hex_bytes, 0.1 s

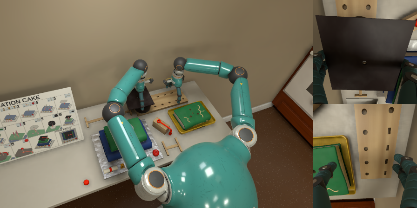R 215 1027 970, 1 100 1, -41 0 91, 117, tips 0 -68 146, 12 66 147, -12 66 147. L 1 1002 889, -1 100 0, 37 0 -93, 126, tips 0 79 143, 12 -81 142, -12 -80 142. Base. Camera 1133, 8 76 65, 99 -11 0

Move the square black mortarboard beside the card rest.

90A83080380080080012780080080080080080080080080073285A79B800800800000800800800800800800800800800800800800
